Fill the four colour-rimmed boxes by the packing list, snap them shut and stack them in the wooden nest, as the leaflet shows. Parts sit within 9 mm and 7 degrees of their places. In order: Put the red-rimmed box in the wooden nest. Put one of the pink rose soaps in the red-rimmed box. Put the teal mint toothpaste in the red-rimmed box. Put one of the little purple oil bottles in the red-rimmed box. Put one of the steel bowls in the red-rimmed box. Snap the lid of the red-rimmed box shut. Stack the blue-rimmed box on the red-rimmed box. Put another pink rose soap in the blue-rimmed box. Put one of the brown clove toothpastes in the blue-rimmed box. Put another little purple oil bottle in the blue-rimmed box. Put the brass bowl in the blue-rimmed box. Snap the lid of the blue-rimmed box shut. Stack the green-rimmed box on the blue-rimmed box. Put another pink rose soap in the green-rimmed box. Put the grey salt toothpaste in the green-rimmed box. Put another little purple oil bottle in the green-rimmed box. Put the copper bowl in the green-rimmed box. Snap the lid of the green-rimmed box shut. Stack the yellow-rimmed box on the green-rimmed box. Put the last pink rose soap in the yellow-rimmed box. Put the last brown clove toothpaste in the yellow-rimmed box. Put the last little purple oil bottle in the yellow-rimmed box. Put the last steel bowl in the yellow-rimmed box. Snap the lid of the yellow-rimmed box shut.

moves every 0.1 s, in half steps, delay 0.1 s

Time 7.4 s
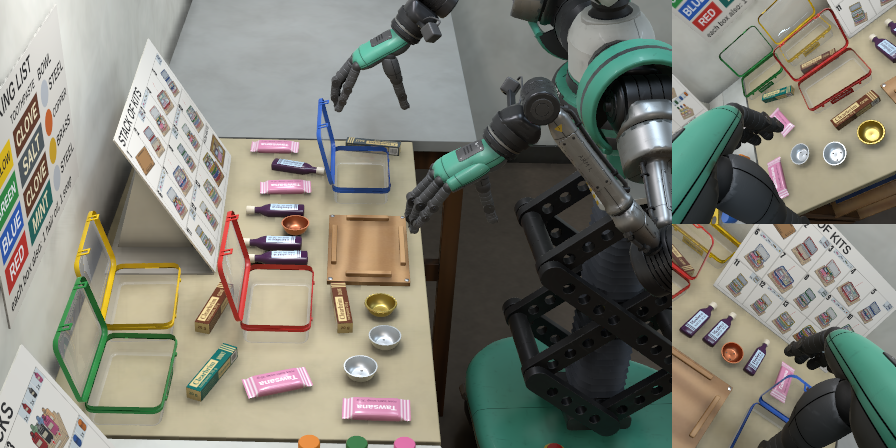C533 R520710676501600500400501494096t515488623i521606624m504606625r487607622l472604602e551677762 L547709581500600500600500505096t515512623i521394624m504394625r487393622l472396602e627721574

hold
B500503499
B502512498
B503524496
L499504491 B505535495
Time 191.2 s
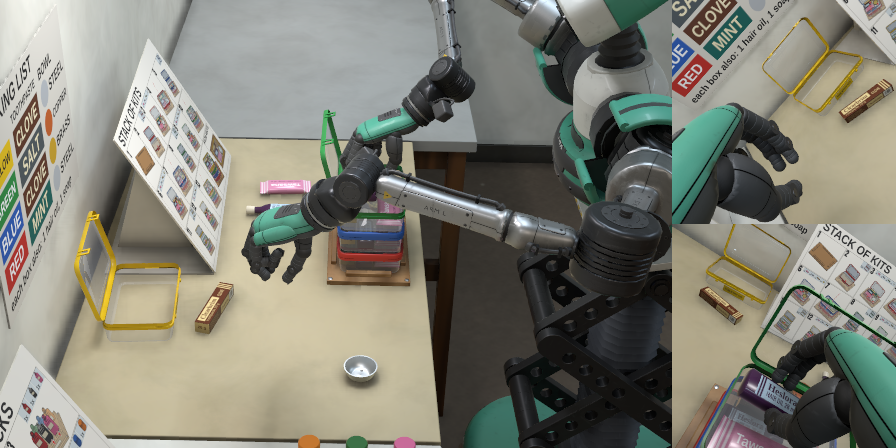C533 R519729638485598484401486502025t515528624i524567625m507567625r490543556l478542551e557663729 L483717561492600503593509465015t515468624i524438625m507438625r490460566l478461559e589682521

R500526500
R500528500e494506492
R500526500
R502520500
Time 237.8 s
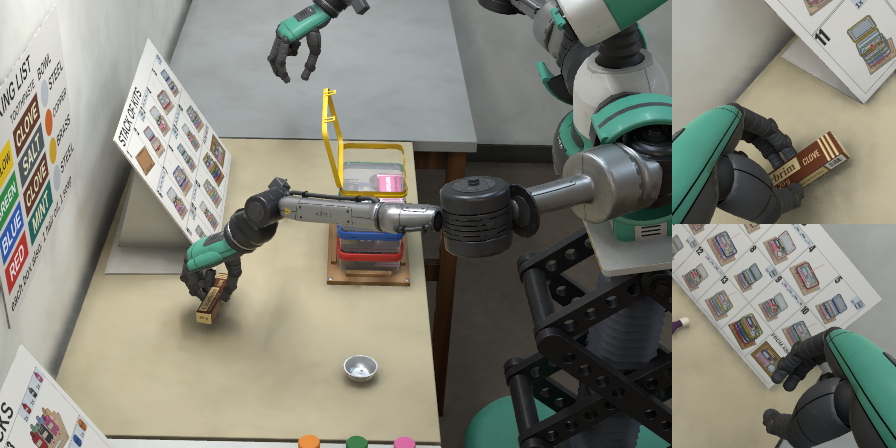C533 R484719726492600497407492465025t515527624i523567625m506567625r490540566l478539560e588686766 L455756605500600500596501471020t515471624i524436625m506437625r490460561l479460555e551692555

L504396502500492512500
L506390502500492514500t501481494r500499498l500499498e516448480
L512390500500492514500e518448480
L526396498500492512500e526456472
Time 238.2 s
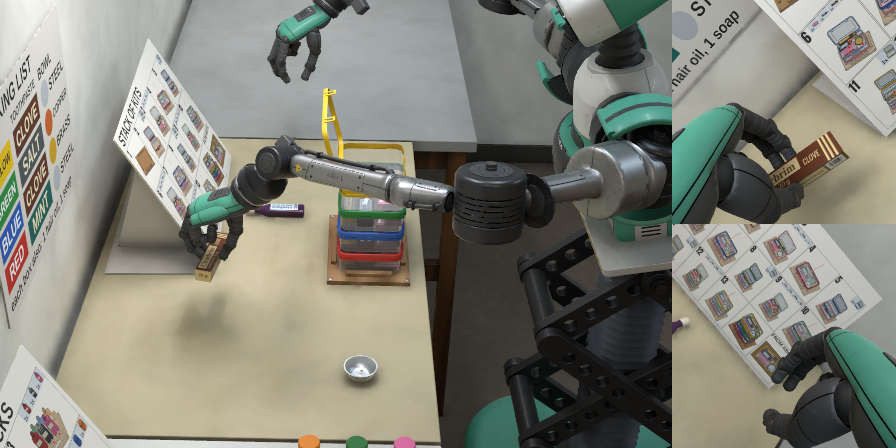C533 R484719726492600497407492465025t515527624i523567625m506567625r490540566l478539560e588686766 L455734604490599500597510476020t515471624i523436625m506437625r490459558l479460552e554682550

L544402496500492512500r500499498l500499499e536460462
L568422492498492512500e546466450
L588440488498492512500e558476442
L602464486498490512500e562492440
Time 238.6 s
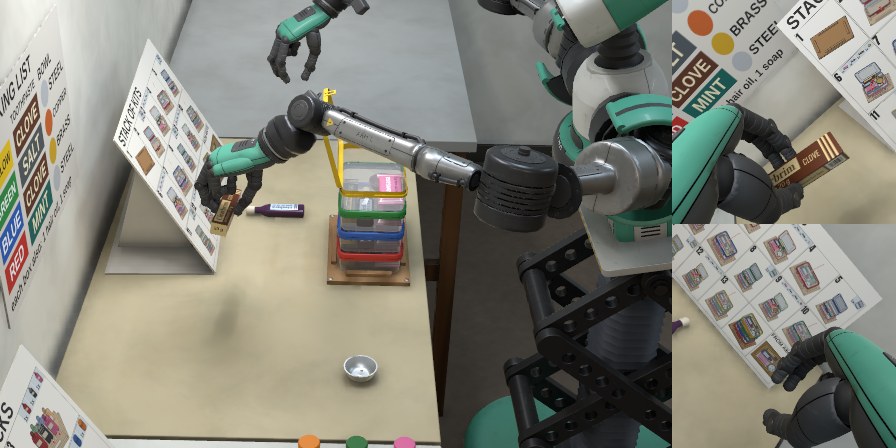C533 R484719726492600497407492465025t515527624i523567625m506567625r490540566l478539560e588686766 L464714603480598498596520482020t515471624i523436625m506437625r490458556l478459551e562673542

L606478488498490512500e566500440
L608494490498492508500e562508448
L610496494498492506500e556506460
L610504508498492500500e540506474
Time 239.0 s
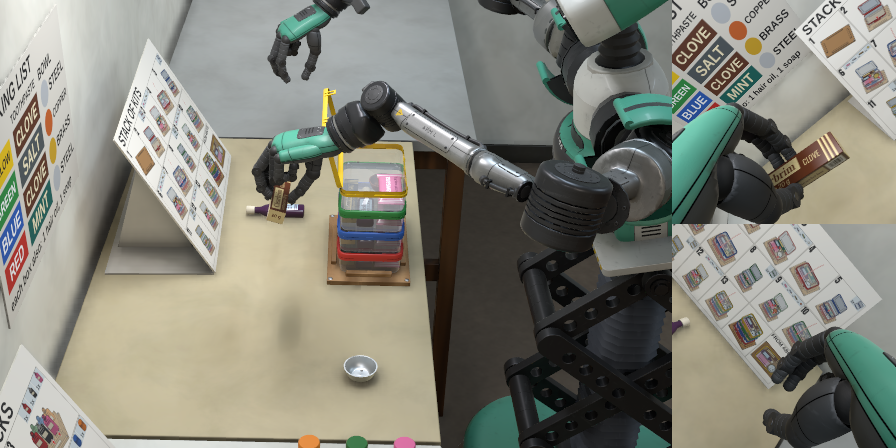C533 R484719726492600497407491465025t515527624i523567625m506567625r490540566l478539560e588686766 L486708600470595496595530489020t515471624i523436625m506437625r490458556l478459551e576673530

L604500528498492498500e520498488
R500498500 L588500554498494496500e490478512
L572500576498496494500
L548502594498498496500
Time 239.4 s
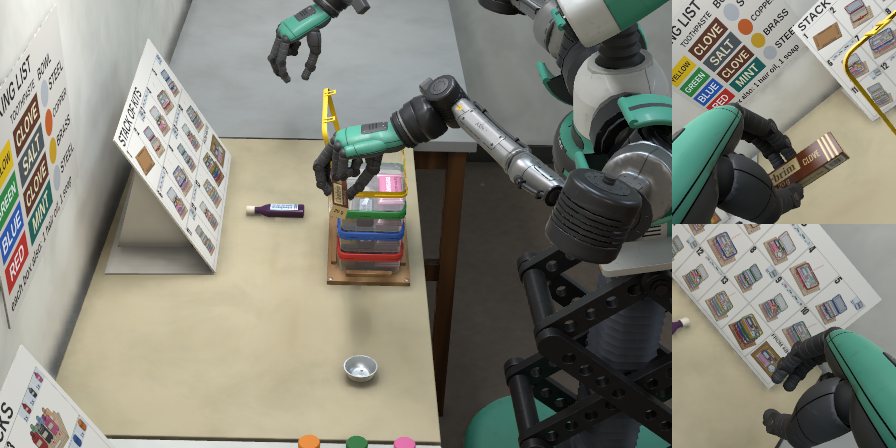C533 R484719726492600497407491465025t515527624i523567625m506567625r490540566l478539560e588686766 L507708605468595493595532494020t515471624i523436625m506437625r490458556l478459551e581672527

L526504606498500500500
L512504610498500504500e422460596
L506504610500500510500e430466600
L504504604500500510500e440476602
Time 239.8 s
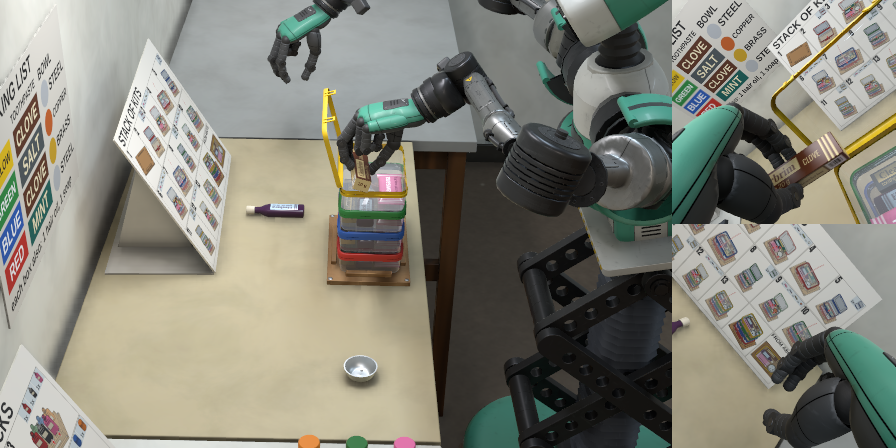C533 R484719726492600497407492465025t515527624i523567625m506567625r490540566l478539560e588686766 L515709626467594491595532495020t515471624i523436625m506437625r490458556l478459551e566664543

L504510596500500508500e450486598
L502520570500502506500e466496576
L502528542
L500520518500500502500
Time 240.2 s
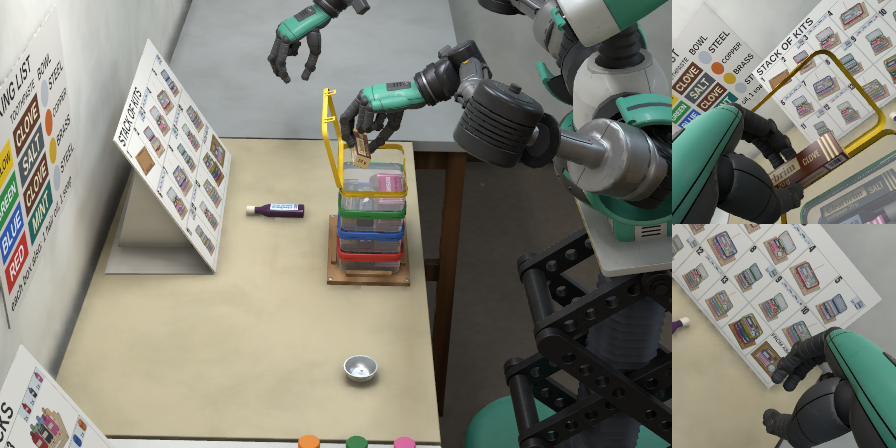C533 R484719726492600497407492465025t515527624i523567625m506567625r490540566l478539560e588686766 L515711646461592491592538495020t515471624i523436625m506437625r490458556l478459551e555660563

hold
hold
hold
L508512500502504500500
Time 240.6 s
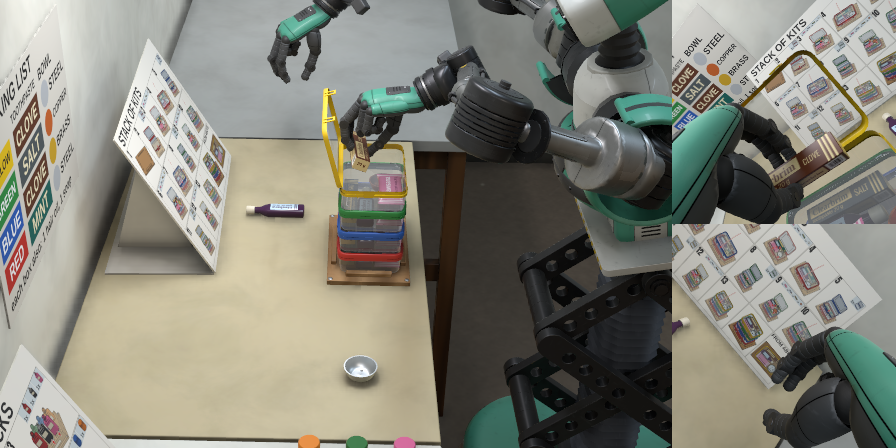C533 R484719726492600497407492465025t515527624i523567625m506567625r490540566l478539560e588686766 L515714648461591491592539495020t515471624i523436625m506437625r490458556l478459551e554661566

L514526498504506500500
L512532498
L504532498500502500500
L502532500
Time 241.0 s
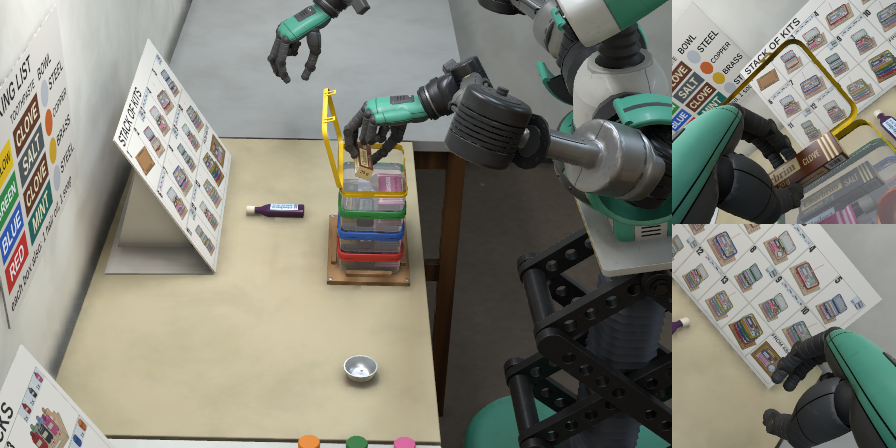C533 R484719726492600497407492465025t515527624i523567625m506567625r490540566l478539560e588686766 L517718648460592494592539493020t515471624i523436625m506437625r490458556l478459551e553663565

L502530500e494510506
L500524500e496504506
L500516500t500485496i500507498m500507497r500499500
L500508500t500495499i500502499m500503499r500499500
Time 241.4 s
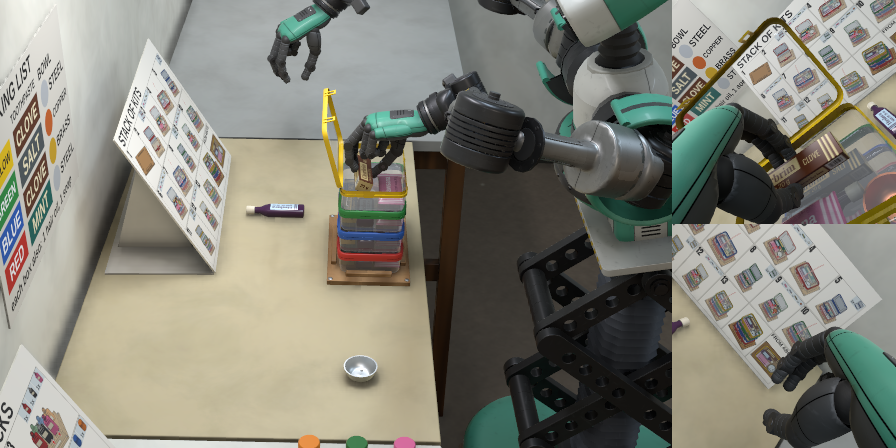C533 R484719726492600497407492465025t515527624i523567625m506567625r490540566l478539560e588686766 L517724648460592494592539492020t515471624i523436625m506437625r490458556l478459551e552665566

Lt500501500i500499500m500499500r500501500
Li499498500m500499500r500501500
Lt500501500i500498500m500498500
Lt500502500i500498500
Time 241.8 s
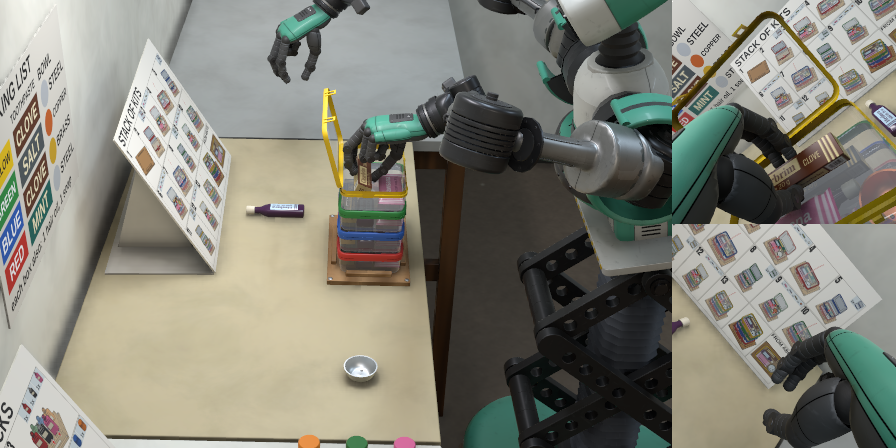C533 R484719726492600497407492465025t515527624i523567625m506567625r490540566l478539560e588686766 L517726648460592494592539492023t515473624i523434625m506435625r490458556l478459551e551666566

Lm500499500
hold
Lt501501500i500501500
L498498500504500504500
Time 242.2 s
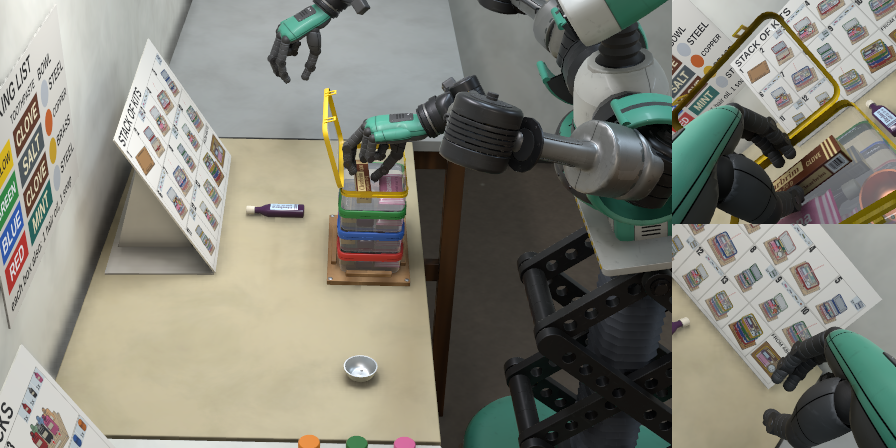C533 R484719726492600497407492465025t515527624i523567625m506567625r490540566l478539560e588686766 L517726648460592494592539492026t515474624i523432625m507434625r490458556l478459551e551666566

L496496500506498508500t500498500m500501500r500502510l501502509
L496498500508496508500t500497500m500502500
L496500498508498508500t500492498i500503499m500504498r500500505l500501505
L496502498508498512500t500497500i501504500m500503500r500500502l500500502
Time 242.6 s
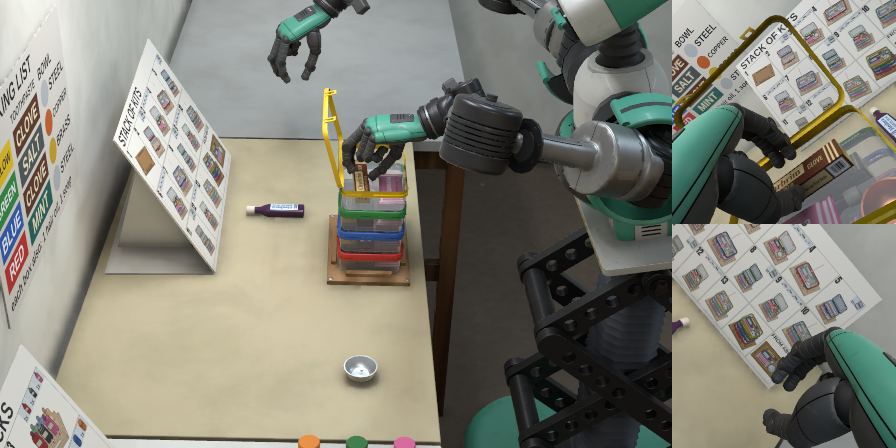C533 R484719726492600497407492465025t515527624i523567625m506567625r490540566l478539560e588686766 L516725648457590497590543495024t515473624i523434625m507434625r491460564l479461558e551667566

L496502498508498516500t500498501m500504501
L498504500504498518500i500502501m500503501
L500504500500498514500t500497501i500503501e496496516
L502502500500500508500t500495499i499503500m500503499l500500499
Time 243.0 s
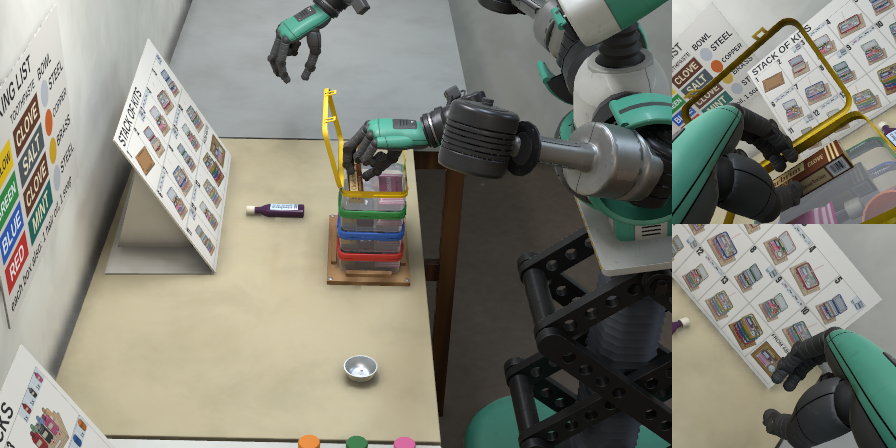C533 R484719726492600497407492465025t515527624i523567625m506567625r490540566l478539560e588686766 L515725648447585501585553499016t515469624i524437625m507439626r491460566l479461560e550668567

Lt500498500i500502500m499500500l500501500
Lm500499500l500501500
Lm500499500l500500501
L498498500
hold
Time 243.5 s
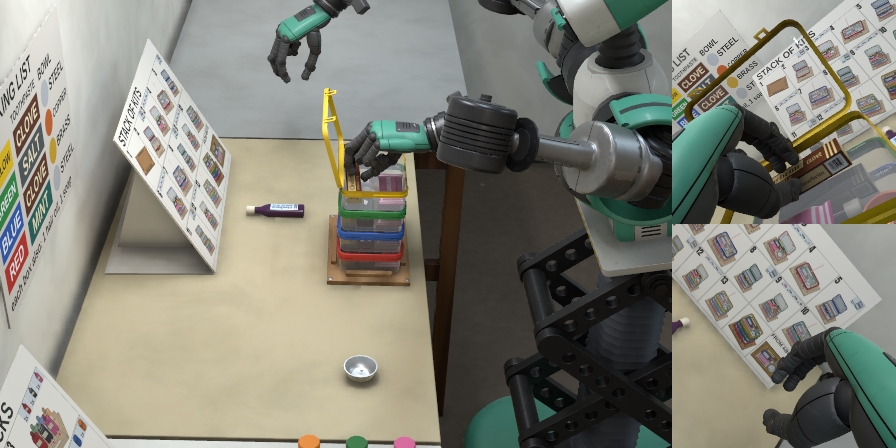C533 R484719726492600497407491465025t515527624i523567625m506567625r490540566l478539560e588686766 L515726648444583501583556499012t515466625i524440626m506440625r491460566l479462560e550668568

L496498500
hold
hold
hold
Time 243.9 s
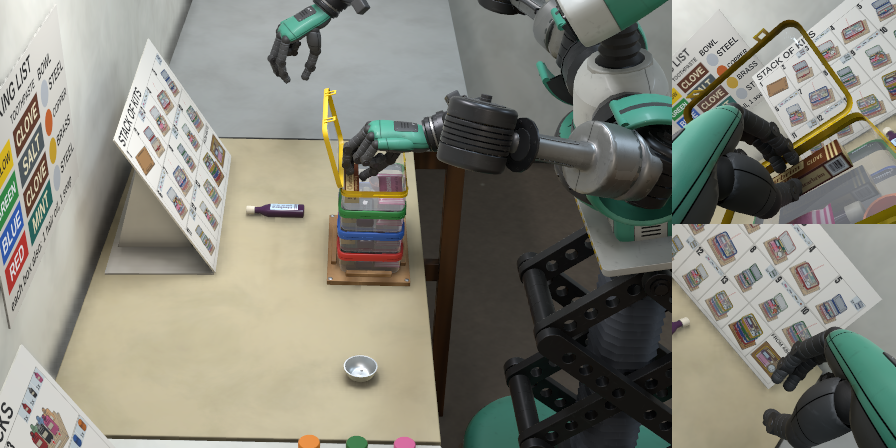C533 R484719726492600497407492465025t515527624i523567625m506567625r490540566l478539560e588686766 L514725648444583501583556499012t515467625i524440626m506440625r491460566l479461560e550668568

R500510484500488500500 L500474500t500499500i500501500m500501500
R498522466500476502500t500498500i500502500m500501500 L502450496500500498500
R496534452500466502500 L504442470500504486500
R494540444498458502500t500498500i500502500m500502500 L506450442502508474500e554478402
